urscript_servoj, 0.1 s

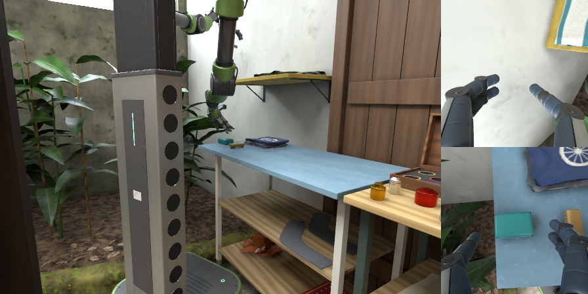R joints -47 22 67 -9 -42 152, 561 182 893, 43 -18 -88, -37 -93 0, 114, tips 0 -66 146, 12 65 147, -12 65 147. L joints 11 87 37 10 -108 -27, 897 305 1461, 79 -29 -53, -50 19 -85, 50, tips 0 34 145, 12 -33 147, -12 -33 146. Torso joints 727. Base. Camera -712 -794 1073, 78 60 -18, 61 -79 0
servoj([-0.8144, 0.3821, 1.1719, -0.1543, -0.7371, 2.6565]) # right
rq_move(25) # right
set_thumb([0.000, -0.066, 0.146]) # right
set_index([0.012, 0.065, 0.147]) # right
set_middle([-0.012, 0.065, 0.147]) # right
servoj([0.1976, 1.5116, 0.6444, 0.1685, -1.8803, -0.4792]) # left
rq_move(153) # left
set_thumb([0.000, 0.034, 0.145]) # left
set_index([0.012, -0.033, 0.147]) # left
set_middle([-0.012, -0.033, 0.146]) # left
set_torso([0.727])
set_base([0.000, 0.000, 0.0000])

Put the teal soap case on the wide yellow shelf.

servoj([-0.8056, 0.4043, 1.0826, -0.1666, -0.6722, 2.6729]) # right
rq_move(26) # right
set_middle([-0.012, 0.064, 0.147]) # right
servoj([0.1975, 1.5122, 0.6428, 0.1683, -1.8794, -0.4794]) # left
set_base([0.000, 0.000, -0.0001])
